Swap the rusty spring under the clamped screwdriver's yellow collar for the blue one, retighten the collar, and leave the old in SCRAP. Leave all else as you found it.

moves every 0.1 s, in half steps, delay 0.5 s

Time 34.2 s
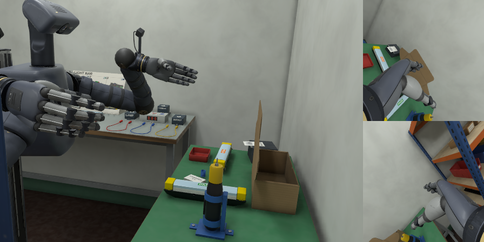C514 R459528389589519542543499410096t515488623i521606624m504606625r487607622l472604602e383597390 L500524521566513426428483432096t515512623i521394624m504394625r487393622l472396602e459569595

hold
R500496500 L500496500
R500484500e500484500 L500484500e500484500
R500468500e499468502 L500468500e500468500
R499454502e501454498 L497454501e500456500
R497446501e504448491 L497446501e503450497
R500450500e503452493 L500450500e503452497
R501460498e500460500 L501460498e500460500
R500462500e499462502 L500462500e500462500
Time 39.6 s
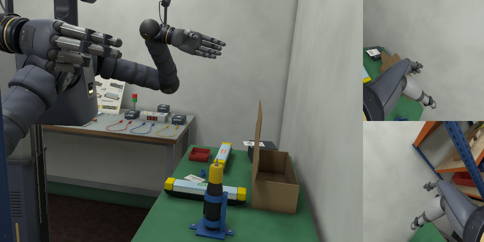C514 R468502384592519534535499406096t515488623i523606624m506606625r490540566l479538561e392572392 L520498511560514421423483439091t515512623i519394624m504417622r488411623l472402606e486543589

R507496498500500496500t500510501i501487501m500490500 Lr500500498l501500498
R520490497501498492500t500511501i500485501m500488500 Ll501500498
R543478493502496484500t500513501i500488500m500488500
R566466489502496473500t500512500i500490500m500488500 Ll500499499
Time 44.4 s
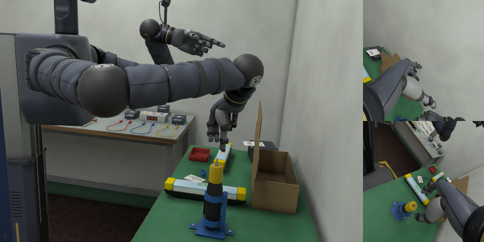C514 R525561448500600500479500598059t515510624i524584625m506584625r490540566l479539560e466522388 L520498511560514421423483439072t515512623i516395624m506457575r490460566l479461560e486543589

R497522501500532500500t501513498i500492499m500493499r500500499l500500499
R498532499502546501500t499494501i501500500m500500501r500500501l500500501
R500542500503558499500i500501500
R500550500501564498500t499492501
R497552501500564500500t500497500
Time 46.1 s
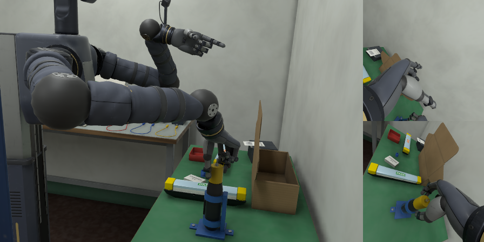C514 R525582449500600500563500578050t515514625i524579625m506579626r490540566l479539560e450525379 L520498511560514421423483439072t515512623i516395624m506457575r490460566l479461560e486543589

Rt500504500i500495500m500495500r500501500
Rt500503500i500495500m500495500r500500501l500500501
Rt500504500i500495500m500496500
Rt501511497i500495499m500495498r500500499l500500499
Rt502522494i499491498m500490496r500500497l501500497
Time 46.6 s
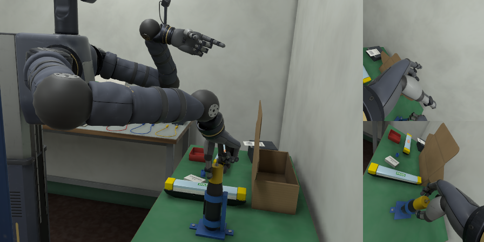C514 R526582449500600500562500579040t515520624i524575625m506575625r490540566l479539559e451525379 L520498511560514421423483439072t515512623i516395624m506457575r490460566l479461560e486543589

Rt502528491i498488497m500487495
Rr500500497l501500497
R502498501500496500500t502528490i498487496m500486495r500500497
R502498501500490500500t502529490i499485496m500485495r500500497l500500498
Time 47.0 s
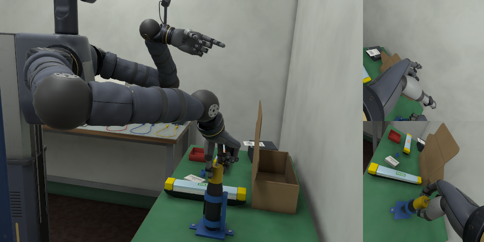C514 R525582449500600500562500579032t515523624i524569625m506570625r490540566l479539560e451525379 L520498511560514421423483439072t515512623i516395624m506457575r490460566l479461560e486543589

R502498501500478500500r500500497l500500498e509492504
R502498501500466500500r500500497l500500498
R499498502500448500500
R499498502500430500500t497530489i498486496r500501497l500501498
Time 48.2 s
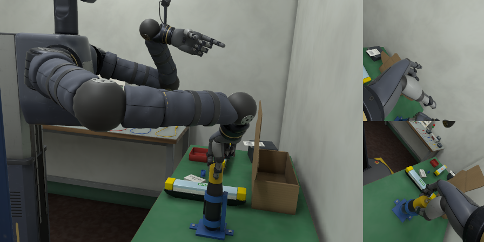C514 R525582449500600500466499594028t517525624i524567625m506569625r491541557l479541552e469528391 L520498511560514421423483439072t515512623i516395624m506457575r490460566l479461560e486543589

R500500506498382499500e539414566
R500500506498380499500e526408560
R499500504498380499500e514430542
R497500503500382500500
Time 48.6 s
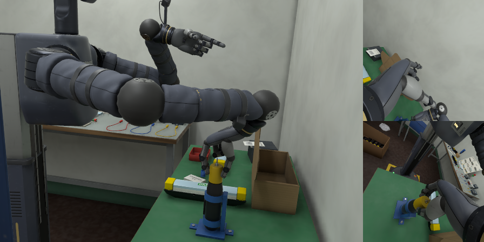C514 R526582448500600501406499534028t516525624i524567625m507569625r490542556l478542551e483527407 L520498511560514421423483439072t515512623i516395624m506457575r490460566l479461560e486543589

R497500503500382500500
R495500502501382498500
R495500502501382498500e479466472
R495500502501380498500
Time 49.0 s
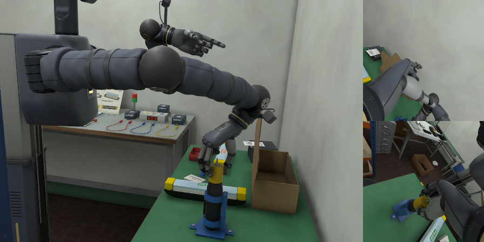C514 R526582449500600500408500460028t516525624i524567625m507569625r490543556l478542551e488513417 L520498511560514421423483439072t515512623i516395624m506457575r490460566l479461560e486543589

R496500500501380498500e460482442
R496500500501382498500
R496502499501382498500
R496502499503382499500e427520407
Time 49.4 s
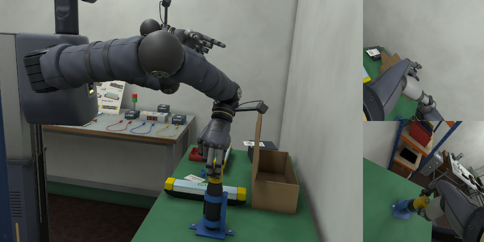C514 R526582449499600500482500402028t516525624i524567625m507569625r490543556l478542551e486504416 L521498511560514421423483439072t515512623i516395624m506457575r490460566l479461560e486543589

R494500498503394499500
R497500497501410498500e426530424
R497500497501432498500e443532448
R497500497501454498500
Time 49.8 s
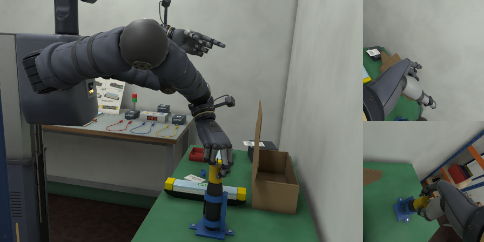C514 R526582449499600500564500423028t515525624i524567625m507569625r490543556l478542551e477501403 L520498512560513421423483439072t515512623i516395624m506457575r490460566l479461560e486543589

R499500497503476499500
hold
hold
R500500500500500500500
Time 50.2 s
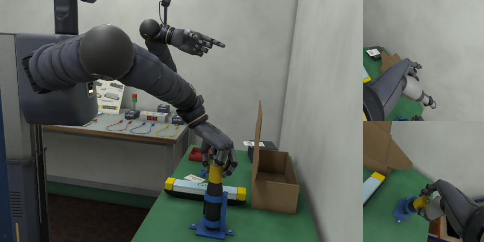C514 R526582450499600499598500479028t515525624i524567625m507570625r490543556l478542551e464507388 L520498512560513421423483439072t515512623i516395624m506457575r490460566l479461560e486543589

hold
Rt501529490i498488496m499484494
R499500497
Rt501525492i498490497m499486495
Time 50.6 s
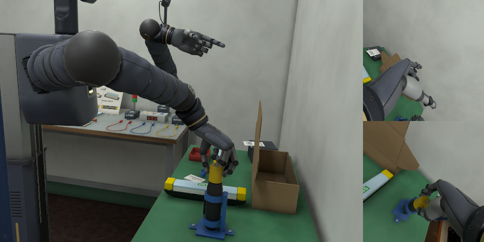C514 R526582450500600500599500489028t515525624i524567625m507570625r490543556l478542551e461508386 L520498512560513421423483439072t515512623i516395624m506457575r490460566l479461560e486543589

Rt500511497i499496499m500494498
R500500496t500499500i500501500m501500500
R500500496503510499500t500498500i500502500m501502500
R500500496503524499500t499498500i500503500m500503500
R499500497500546500500t499497500i500504500m500504500
R500500500500570500500t499494500i499507500m500505500r500498504l501498502
R501500503500592500500i499505500r500499503l500499503e570492564
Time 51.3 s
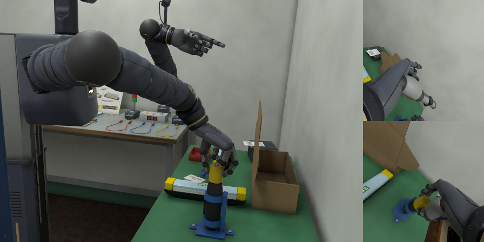C514 R526582450500600499599500489029t515524624i525568625m506570625r490543556l478542551e461508386 L520498512560513421423483439072t515512623i516395624m506457575r490460566l479461560e486543589

R501500503500608500500t500497500r500498507l501498505
R501498503498616499500r500500504l500499503
R499500502497618501500r500500504e561512575
R499502502499618502500r500500502l500500502e549498573
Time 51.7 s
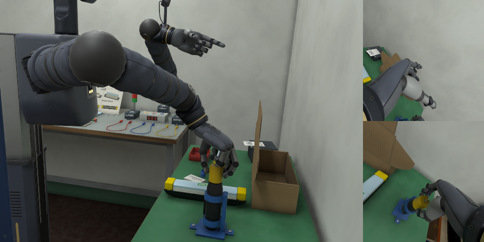C514 R526582448499600500593500464037t515521624i525572625m507574625r490543556l478542551e467508391 L520498511560514421423483439072t515512623i516395624m506457575r490460566l479461560e486543589

R499502502500618500500t500501500r500500502e538480568
R500498500498618499500r500500502
R500498500500618500500r500500502l500500502e520502538
R498502499500616500500r500499501e512504524
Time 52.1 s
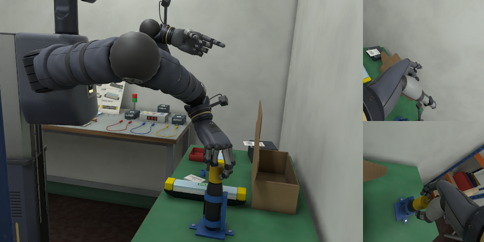C514 R526582449500600500539500408045t515517624i524576625m507577625r490541562l478540556e482509407 L520498512560514421423483439072t515512623i516395624m506457575r490460566l479461560e486543589

R500498500500616500500r500499501
R498500499500616500500l501499501
R501500498500618500500
R501500498500618500500e478512457
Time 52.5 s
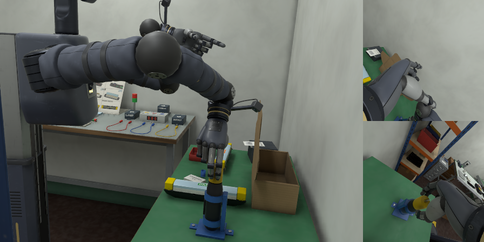C514 R526582449500600500454500411044t515517624i524576625m507577625r490541565l478540558e488507418 L520498512560513421423483439072t515512623i516395624m506457575r490460566l479461560e486543589

R498500499500616500500
R498500499501616498500
R498500499501618498500
R498498499501618498500
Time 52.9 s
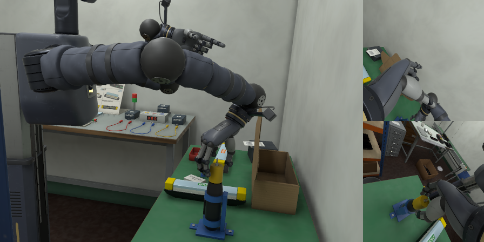C514 R526582449500600500402500479044t515517624i524576625m507577625r490540566l478539559e488511416 L520498512560514421423483439072t515512623i516395624m506457575r490460566l479461560e486543589

R498498499501616498500
R498498499501616498500
R497500501501616498500
R497500503501606498500
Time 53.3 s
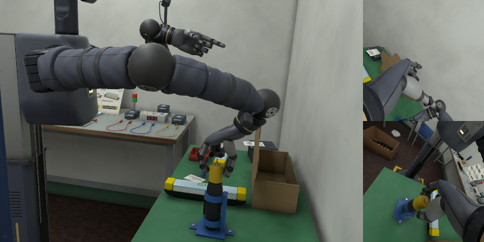C514 R526582449500600499421500562044t515517624i524576625m507577625r490540566l479539560e479512402 L520498512560514421423483439072t515512623i516395624m506457575r490460566l479461560e486543589

R497498503501592498500e443486465
R499498504501570498500
R499498502501550498500e475498486
R499500502501528498500
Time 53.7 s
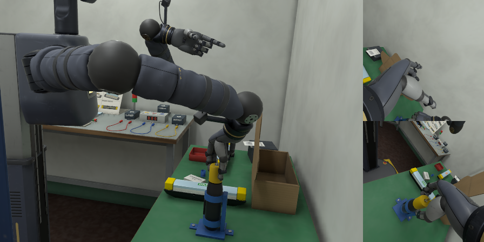C514 R526582449499600499486501599044t515517624i524576625m507577625r490540566l479539560e467511390 L520498511560514421423483439072t515512623i516395624m506457575r490460566l479461560e486543589

hold
R500500500
hold
Rt500502500i500498500m500497500
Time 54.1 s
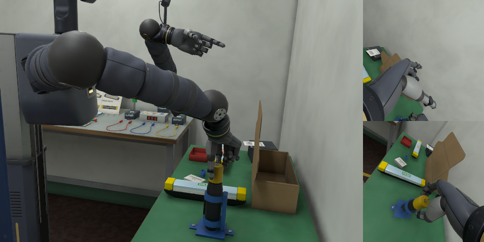C514 R526582449500600500555500583044t515517624i524576625m507577625r490540566l479539560e454508382 L520498511560513421423483439072t515512623i516395624m506457575r490460566l479461560e486543589

Rt500511500i500490500m500489500
R498498499499500502500t500512500i500489500m500488500
Rt500502500i500499500m500499500
R500498500500498500500t501509498i499498499m499497498r500500498l500501498
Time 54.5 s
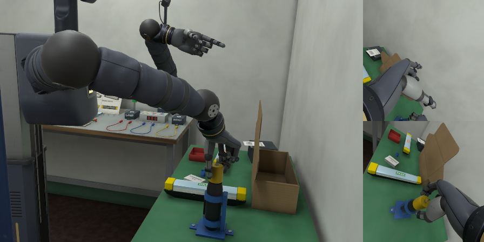C514 R526582449500600500562500579044t515517624i524576625m507577625r490540566l479539560e454509381 L520498511560514421423483439072t515512623i516395624m506457575r490460566l479461560e486543589

R500500500500494500500t502519495i499493498m499492496r500500497l501500497
R500500500500488500500t502524492i499490497m499489495l501500497
R500498500500466500500t502522493i499490498r500500497l501500497
R499498502500440500500t501524493i498487497m500487496r500500497
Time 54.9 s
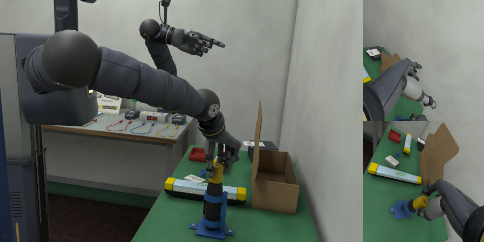C514 R526582449500600500562500579031t515523625i524569625m507570626r490540566l479539560e454509381 L520498511560514421423483439072t515512623i516395624m506457575r490460566l479461560e486543589

R501498503500416500500t501523493l500500498e540534520
R499498502500400500500r500500497l500500498
R499500502502390501500l500500498
R499500502502382501500
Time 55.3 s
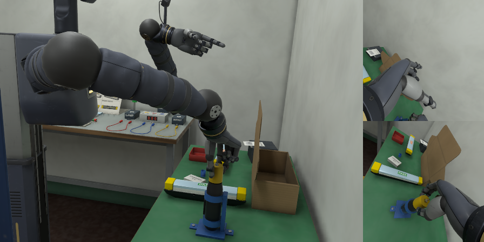C514 R526582449500600500551501586029t516526624i524570625m506570625r490540563l479539556e455510382 L520498511560514421423483439072t515512623i516395624m506457575r490460566l479461560e486543589

R499500502500380500500r500501498l500501498
R497500501500380500500e575496583
R497500501498378499500
R497500501498378499500t500525492i499489497m500489496r499501498l500501499
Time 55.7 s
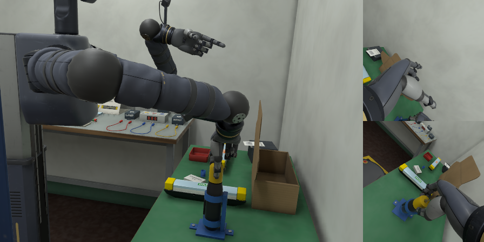C514 R526582449500600500484500599029t516525624i523569625m506569625r490540559l479539554e466516389 L520498511560514421423483439072t515512623i516395624m506457575r490460566l479461560e486543589

R498500499498378499500
R498500499498378499500e530472557
R498500499498378499500r500502499l500501500e520450548
R498500499498380499500
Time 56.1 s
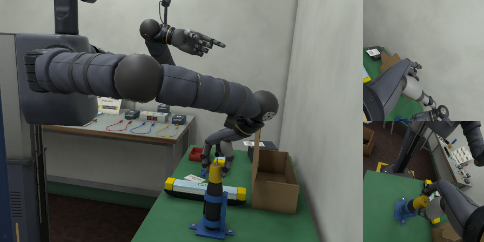C514 R526582449500600501413500549029t516525624i523569625m506568625r491541558l479540552e482517406 L520498511560514421423483439072t515512623i516395624m506457575r490460566l479461560e486543589

R498500499498380499500e499460513
R499500497498378499500
R499500497499378497500
R499500497501378498500
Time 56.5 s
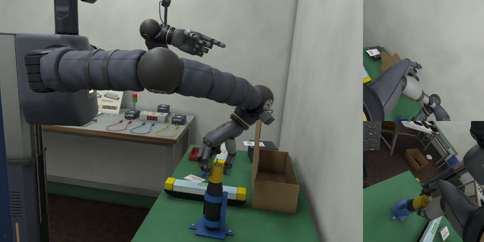C514 R526582449500600501407500463029t516525624i524569625m506568625r490542556l478541551e489511418 L520498511560514421423483439072t515512623i516395624m506457575r490460566l479461560e486543589

R499500497501378498500
R499500497501378498500
R499500497501378498500
R498500499501378498500e431512411
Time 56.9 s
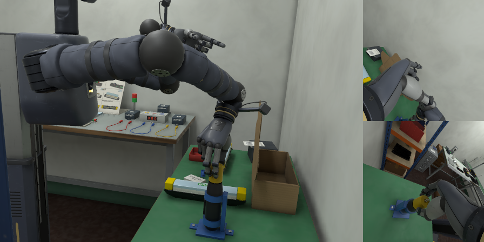C514 R526582449499600500470500404029t515525624i524569625m506569625r490543556l478542551e487504417 L520498512560513421423483439072t515512623i516395624m506457575r490460566l479461560e486543589

R498500499503388499500e423536406
R499500497503402499500
R499500497501422498500
R500500500501444498500
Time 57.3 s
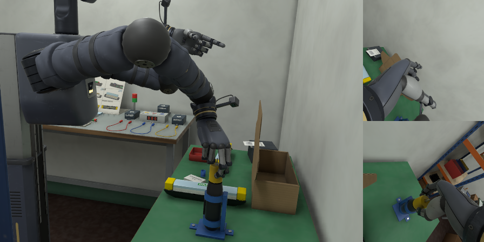C514 R526582449499600500556501417029t515525624i524569625m506569625r490543556l478542551e478500405 L520498512560513421423483439072t515512623i516395624m506457575r490460566l479461560e486543589

R500500500501468498500e473518477
R500500500503486499500
R500500500503496499500
hold
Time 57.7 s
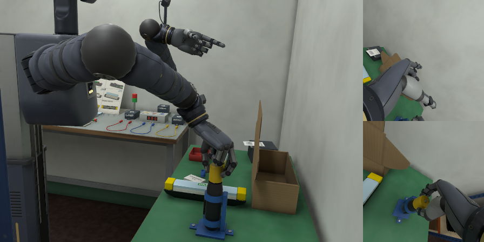C514 R526581449499600499597501475029t515525624i524569625m506569625r490543556l478542551e464506389 L520498511560514421423483439072t515512623i516395624m506457575r490460566l479461560e486543589

R500500500t500523493
Rt500511497i499495499m500495498
R501500498500502500500t501500500i500501500m500500501
R501500498500508500500t500498500i500502500m500502500
